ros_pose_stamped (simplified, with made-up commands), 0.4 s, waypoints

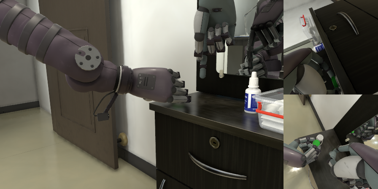R 615 -492 731, -37 -8 -92, 91 19 -38, 0, tips 35 88 105, 29 118 140, 5 32 67, -9 30 61, -22 31 56. L 682 -398 636, 95 -9 -31, 10 100 0, 11, tips 15 -22 139, 15 -62 140, 7 -35 76, -9 -32 67, -22 -32 60. Camera 92 -680 789, 81 54 -21, 55 -84 -4
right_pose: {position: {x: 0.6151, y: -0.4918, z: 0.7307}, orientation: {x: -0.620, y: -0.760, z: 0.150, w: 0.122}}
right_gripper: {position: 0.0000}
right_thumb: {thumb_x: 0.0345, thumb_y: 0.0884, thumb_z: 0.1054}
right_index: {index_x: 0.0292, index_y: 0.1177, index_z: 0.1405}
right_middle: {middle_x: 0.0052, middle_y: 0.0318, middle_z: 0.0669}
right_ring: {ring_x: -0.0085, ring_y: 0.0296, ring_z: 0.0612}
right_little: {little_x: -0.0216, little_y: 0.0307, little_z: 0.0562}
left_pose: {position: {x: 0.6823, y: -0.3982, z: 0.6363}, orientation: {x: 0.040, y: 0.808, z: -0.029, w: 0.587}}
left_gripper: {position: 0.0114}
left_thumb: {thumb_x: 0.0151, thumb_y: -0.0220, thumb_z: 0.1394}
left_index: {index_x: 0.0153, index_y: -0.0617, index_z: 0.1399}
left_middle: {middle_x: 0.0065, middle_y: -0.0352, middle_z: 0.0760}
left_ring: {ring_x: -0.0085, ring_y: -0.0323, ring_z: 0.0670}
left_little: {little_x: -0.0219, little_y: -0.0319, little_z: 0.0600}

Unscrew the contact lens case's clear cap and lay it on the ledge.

right_thumb: {thumb_x: 0.0351, thumb_y: 0.0891, thumb_z: 0.1055}
right_middle: {middle_x: 0.0052, middle_y: 0.0318, middle_z: 0.0667}
right_ring: {ring_x: -0.0084, ring_y: 0.0288, ring_z: 0.0615}
right_little: {little_x: -0.0216, little_y: 0.0308, little_z: 0.0561}
left_pose: {position: {x: 0.6811, y: -0.3985, z: 0.6360}, orientation: {x: 0.040, y: 0.808, z: -0.029, w: 0.587}}
left_gripper: {position: 0.0000}
left_thumb: {thumb_x: 0.0163, thumb_y: -0.0346, thumb_z: 0.1366}
left_index: {index_x: 0.0165, index_y: -0.0489, index_z: 0.1360}
left_middle: {middle_x: 0.0065, middle_y: -0.0354, middle_z: 0.0695}
left_ring: {ring_x: -0.0085, ring_y: -0.0333, ring_z: 0.0622}
left_little: {little_x: -0.0219, little_y: -0.0333, little_z: 0.0551}
